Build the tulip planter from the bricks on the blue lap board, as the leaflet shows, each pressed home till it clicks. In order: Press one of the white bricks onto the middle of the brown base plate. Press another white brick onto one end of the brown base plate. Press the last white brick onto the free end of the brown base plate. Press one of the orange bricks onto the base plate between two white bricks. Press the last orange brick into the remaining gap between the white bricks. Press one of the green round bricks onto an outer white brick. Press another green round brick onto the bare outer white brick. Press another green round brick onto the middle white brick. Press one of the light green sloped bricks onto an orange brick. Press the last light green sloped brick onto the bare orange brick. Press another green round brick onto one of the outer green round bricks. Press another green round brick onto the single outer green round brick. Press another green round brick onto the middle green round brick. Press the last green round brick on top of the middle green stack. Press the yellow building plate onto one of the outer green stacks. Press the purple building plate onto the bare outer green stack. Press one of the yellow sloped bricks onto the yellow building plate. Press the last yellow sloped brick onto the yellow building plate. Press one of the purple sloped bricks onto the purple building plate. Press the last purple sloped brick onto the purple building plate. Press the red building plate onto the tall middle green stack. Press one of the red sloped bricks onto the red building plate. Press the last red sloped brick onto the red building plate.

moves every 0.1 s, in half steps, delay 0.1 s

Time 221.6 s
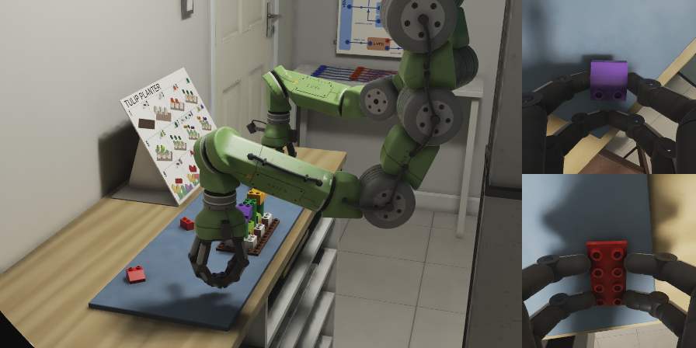C521 R514678716500600500544500590026t518478630i518520630m482520630r482479630e576612669 L485671565500600500596500527024t518520646i518479647m482495641r482504641e559629561

L512458592502532499500
L513468594502532499500
L514474596502532499500
L514478596502534499500
L514482596502534499500
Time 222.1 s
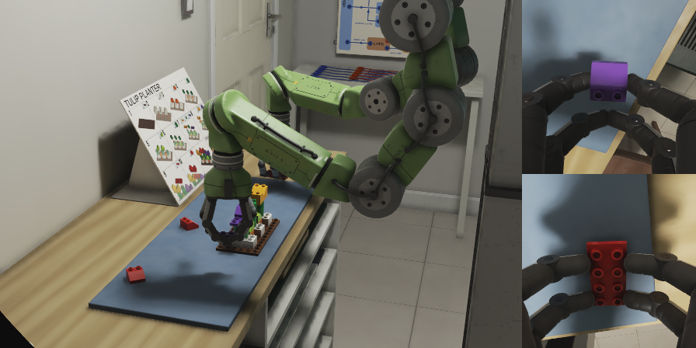C521 R514678716500600500544500590026t518478630i518520630m482520630r482479630e576612669 L488662587500600500600500503024t518520646i518479647m482495641r482504641e556626564

L514486596502534499500
L513492588502530499500
L508500562500522500500
L505508534502512499500
L503508512
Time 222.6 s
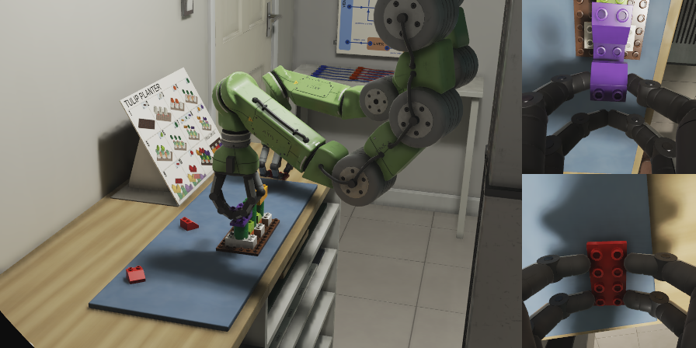C521 R514678716500600500544500590026t518478630i518520630m482520630r482479630e576612669 L490659610500600499597500475024t518520646i518479647m482495641r482504641e551624570

L502502501
hold
hold
L504504499501498502500
L504508499502496501500
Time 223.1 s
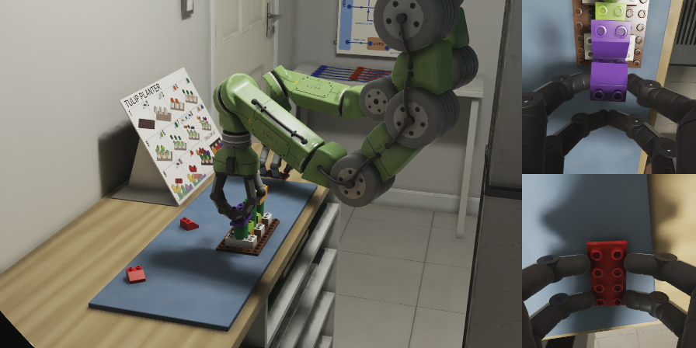C521 R514678716500600500544500590026t518478630i518520630m482520630r482479630e576612669 L491661611500600501596500474024t518520646i518479647m482495641r482504641e551625571

L504510499502496501500
L501508498
L502504501t501470485i499544474
Li499544474
L500502500i499544474
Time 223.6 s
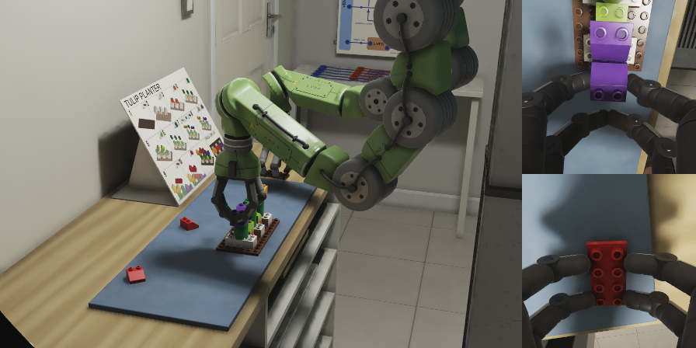C521 R514678716500600500544500590026t518478630i518520630m482520630r482479630e576612669 L491662612499600502597501476024t518520646i518479647m482495641r482504641e552626570

Li499544474
L502506499i499544474
L504510499i499544473
L504516499i499544474
L504520499i499544474
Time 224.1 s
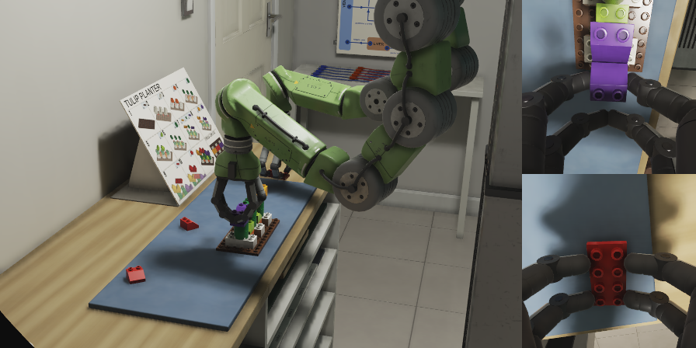C521 R515678716500600500544500590026t518478630i518520630m482520630r482479630e576612669 L491663612499600502597502476024t519520646i518479647m482495641r482504641e552627570

Li499544474
hold
L504514499
hold
R500498500t500503499i500494498m500491495r500511494 Lt500476490i500535484m500520489r500480489
R499490498 L504508499t500492497i500513496m500507497r500493497
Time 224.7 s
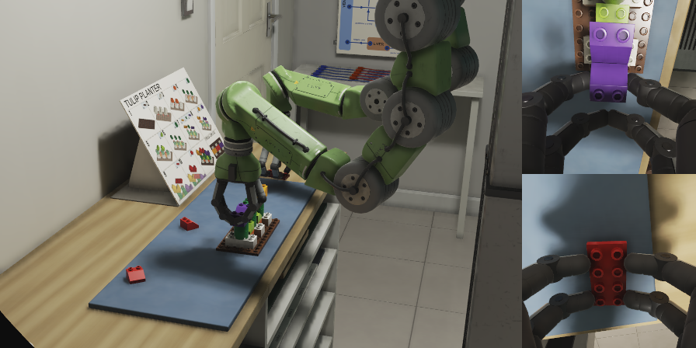C521 R515678716500600500544500590026t518478630i518520630m482520630r482479630e576612669 L491664612499600503597502476024t518520646i518479647m482495641r482504641e552627570

R500478494500502500500 L502504499t500501500i500500501m500499500r500501500
R497462482500508500500 L501502498t500502500i500499500
R494450464500516500500i500493498r500512494 L501500498t500501500i500499500m500499500r500501500
R490448447500526500500m500490495 Lt500501500i500498500m500498500r500501500
R489456435500532500500r500511494 L502494499t500505500i500495500m500492501r500508501
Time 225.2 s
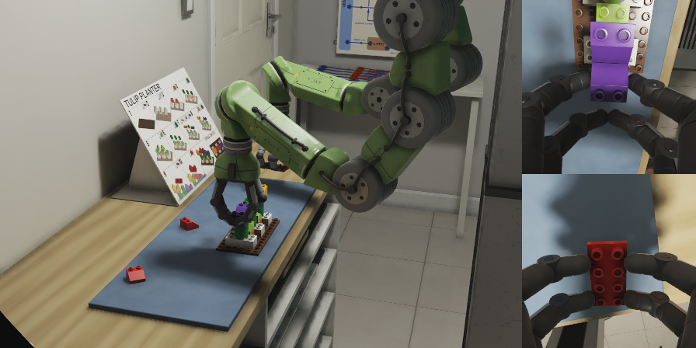C521 R513669710499600501554500584026t518478630i518520630m482520630r482479630e578610666 L491664612499600502597501476030t518523646i518477647m482492642r482507642e552627570

R487464429500534500500 L502476499t500510500i500492499m500484503r500517503
R486468427500536500500 L497458497500506500500t500508501m500483504r500518504
R486474425498536501500m500491495 L477458485498532501500t500503500i500497499m500486503r500515503
R486478425498536501500i500494498 L456468475498562501500t500499500m500492502
R486480425500538500500 L444484470498580501500t500498500i500501501r500505501
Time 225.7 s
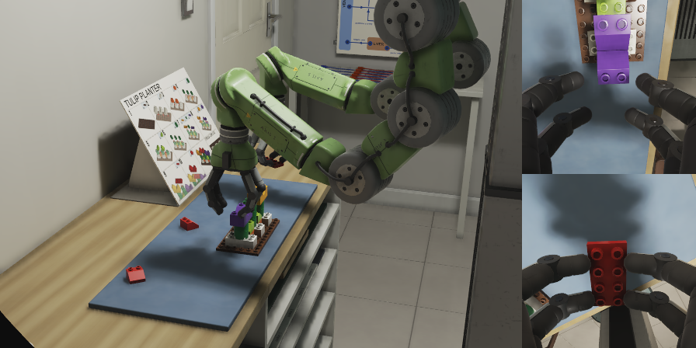C521 R510662693499600501576500566026t518478630i518520630m482520630r482479630e580609662 L488657610499600501592501461045t518531646i518470646m482474646r482525646e550623571

R485482423500538500500 L440496469500584500500m500498501
R485484421498538501500 L440504469500586500500
R485486421498538501500 L439508467498586501500i500501500m500499500
R485488423500538500500 L442510468499584502500
R485488423500538500500r500510495 L442510468501584502500
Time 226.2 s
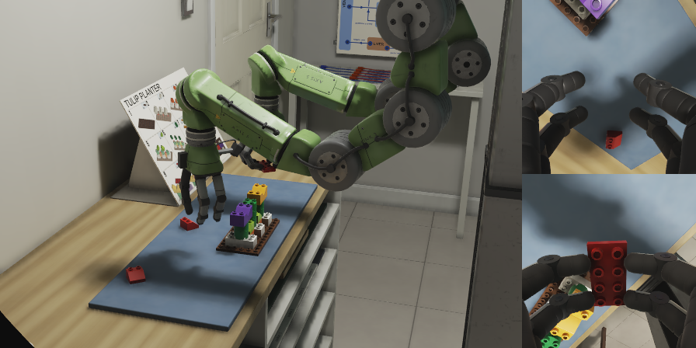C521 R505657671499600502594500533026t518478630i518520630m482520630r482479630e580610657 L470657601501600500533500406042t518529646i518471647m482471647r482529647e538616572

R487492421500538500500 L442514468501586502500
R487492421501538502500i500494497 L440516469501586502500
R485494423501540502500 L442518468501584502500
R485498423500540500500r500511495 L442520468501584502500
R485502423500538500500 L442524468501584502500
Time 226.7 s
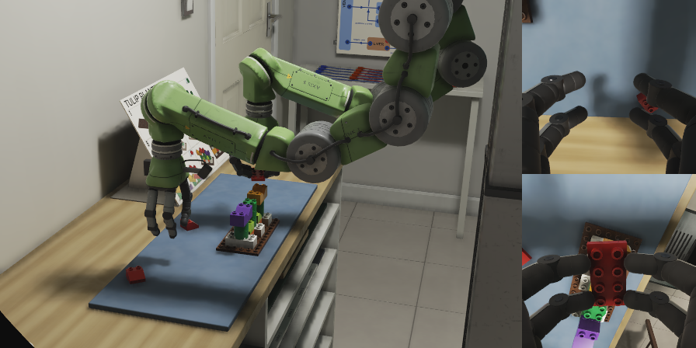C521 R501656650500600503600500498026t518478630i518520630m482520630r482479630e576612653 L455662593501600500459501409042t518529646i518471647m482471647r482529647e527612571

R485504423501536502500i500493497 L440528471499584502500
R489510435501532502500 L442534470499582502500
R493516450500526500500 L449540472501576502500
R497520472500514500500 L464538481501556502500
R499518490 L481534491501532504500
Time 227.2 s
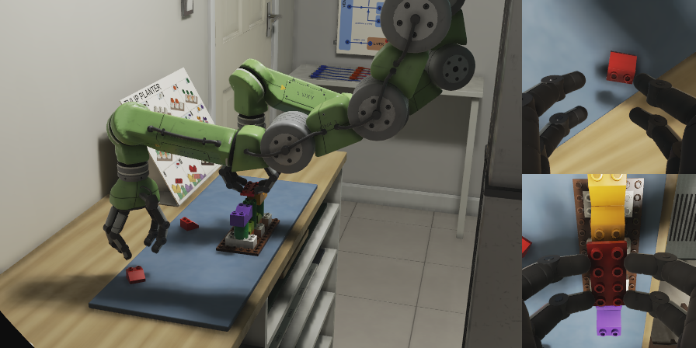C521 R498659635501600505596501473026t518478630i518520630m482520630r482479630e571614649 L440671586501600500411501455042t518529646i518471647m482471647r482529647e516608570

R502510499 L495520497
R505502503498500501500
L502496499499500502500
hold
R500500500 L502502501500500500500
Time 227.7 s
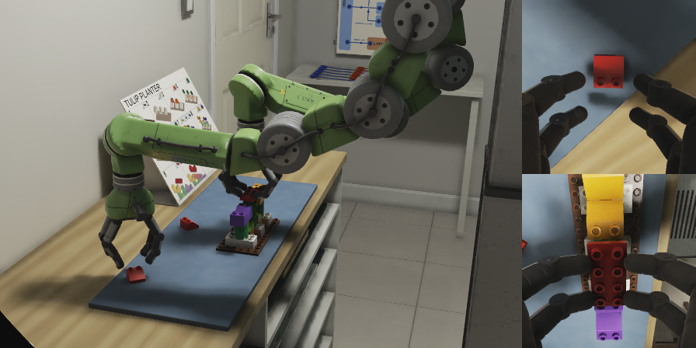C521 R498660635501600504596501473026t518478630i518520630m482520630r482479630e571615649 L439674585500600500408500460042t518529646i518471647m482471647r482529647e515608570

R500504500502500499500 L502516501
R500508500504502499500 L502528501
R502508501 L502528501
R502506501502500499500 L502520501t500497500i500503500m500503500r500497500
R501504498 L504512499t500492500i500509500m500508500r500492500
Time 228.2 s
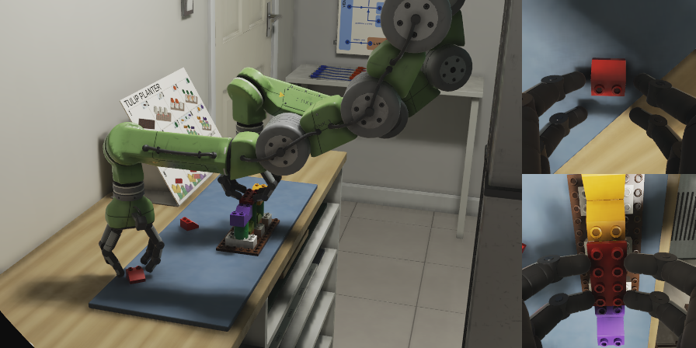C521 R498662635501600506596500472026t518478630i518520630m482520630r482479630e571615649 L439679585500600500408500460042t518529646i518471647m482471647r482529647e515609570

R501500496 L502504499t500488500i500512500m500512500r500488500
R501500498496500501500 L502502499t500488500i500512500m500512500r500488500
R502500499494500502500 Lt500497500i500502500m500512500r500488500
R502502501492500502500 Lt500493497i500513495m500508496r500492496
R502502501494500502500 L504500501t500485493i500525489m500516491r500483491
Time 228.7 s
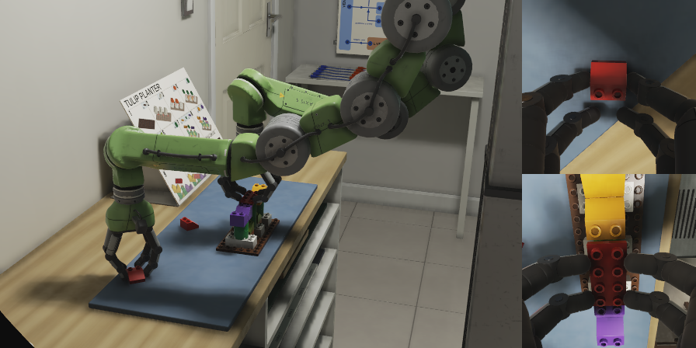C521 R497663635501600503596500473026t518478630i518520630m482520630r482479630e571616649 L439681585500600500408500460027t518521647i518478648m482487646r482513646e515609570

R502504501496500501500 L502492501t500478490i500534484m500522486r500477486
R502504499 L502482501i500532485m500518490r500482490
R504508501 L502464499t500476490i500534484m500516492r500485492
R504512501 L502452499
R504518501m500490495 L502464499m500515493
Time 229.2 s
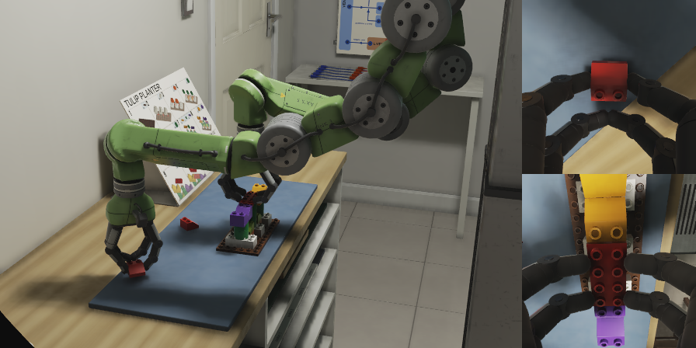C521 R497664635500600501596500473026t518478630i518520630m482520630r482479630e572617650 L439676585500600500408500460025t518520646i518479647m482494641r482505641e515609570

R506522500t500504498i500492497r500512495
Rt500505498i500491497m500489495r500514494
Rt500506497i500490496m500487494r500515493
Rt500507497i500488495r500515494
Ri500487494 L500498500
hold
Rm500486494
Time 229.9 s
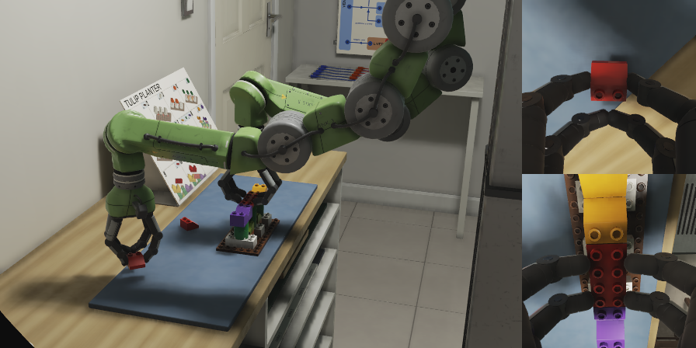C521 R497665635499600501596501473026t518478629i518520629m482520629r482479629e572618650 L440673586500600500409500460025t518520646i518479647m482495641r482505641e515608570

hold
L501498502
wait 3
R504510501t500504498i500493497m500493497r500508497
R502504499t500501500i500499500m500499500r500501500
R502502499t500499500i500501500m500501500r500499500
Rt500498500i500502500m500502500r500498500
R504500499t500497500i500503500m500503500r500497500
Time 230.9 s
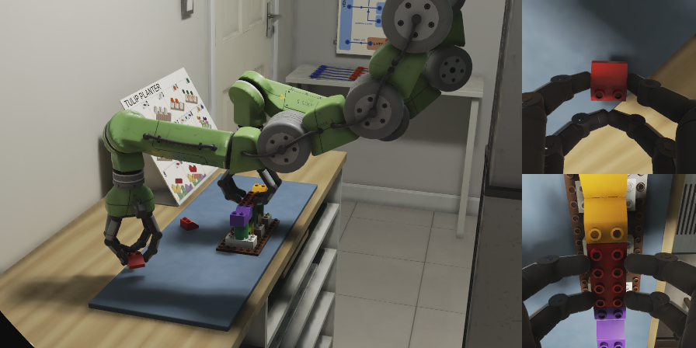C521 R497665635500600501596500473027t518478629i518520629m482521629r482478629e571617650 L439673586500600500409500460025t518520646i518479647m482495641r482505641e515608570

Rt500496500i500504500m500504500r500496500
Rt500494501i500508501m500507501r500492501
Rr500494501
Rm500505501
Ri500503501m500503501
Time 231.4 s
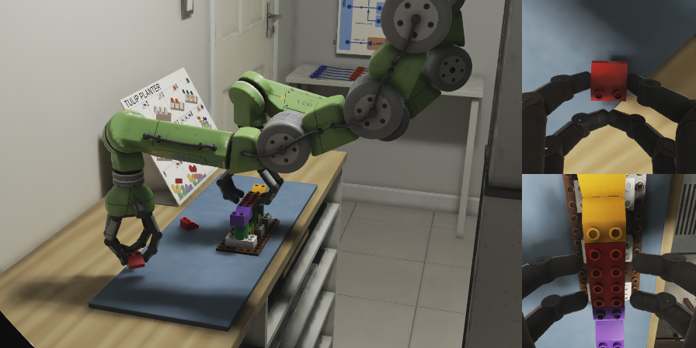C521 R498665635500600501596500473041t518471630i518528630m482528630r482471630e572617650 L439673586500600500409500460025t518520646i518479647m482495641r482505641e515608570

R501500502
R501502502
hold
hold
hold
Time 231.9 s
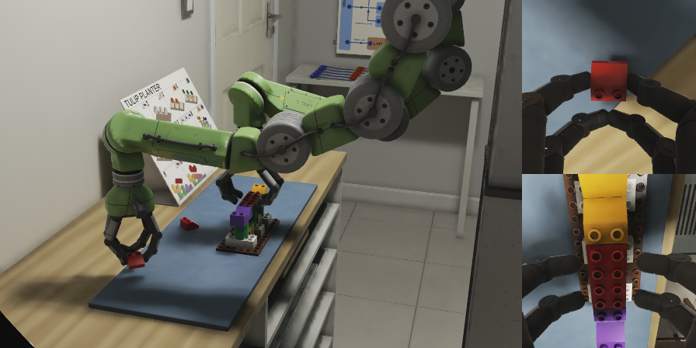C521 R497665635500600501596500473044t518470630i518530631m482530631r482470630e572617650 L439673586500600500409500460025t518520646i518479647m482495641r482505641e515608570

R502488499 L507480504500502500500
R502478501 L516460512500504500500
R502474506500502500500 L536444534500512500500
R498478517500506500500 L559442557500518500500
R488484540500516500500 L573452571500524500500
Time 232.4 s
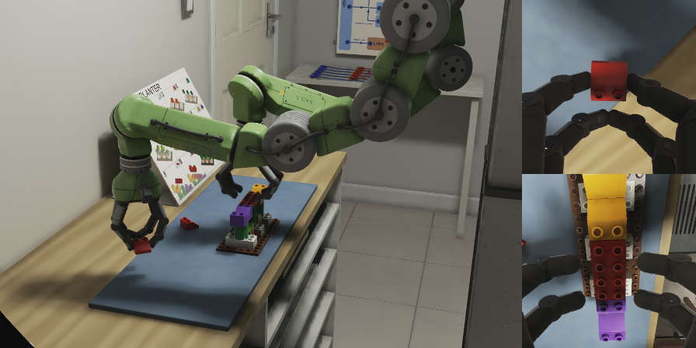C521 R497661635500600501596500472044t518470630i518530631m482530631r482470630e571616650 L444665590500600501406500465025t518520646i518479647m482495641r482505641e518608571

R480488563500524500500 L579462576499526498500
R475492575500530500500 L581472578499526498500
R472494580501532502500 L582478579499526498500
R472496580501532502500 L584482579499526498500
R474498580500532500500 L584484579500526500500
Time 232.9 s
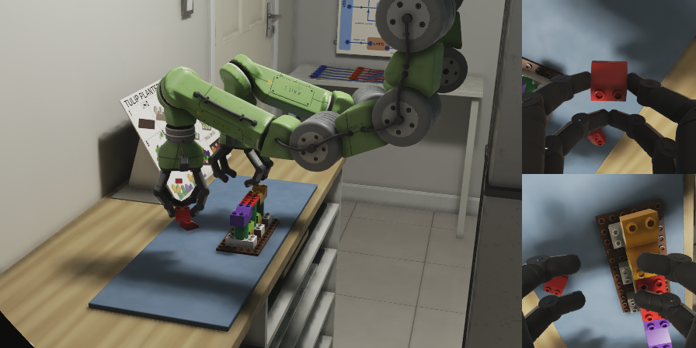C521 R490659655500600500585500447044t518470630i518530631m482530631r482470630e565614655 L466656612500600500401500489025t518520646i518479647m482495641r482505641e534609577

R474502580500532500500 L584488579502528499500
R472506580501530502500 L584490579501528498500
R471512578501530502500 L584494579499526498500
R473516576501530502500 L581496578500526500500
R478524566502526501500 L581498576501526498500
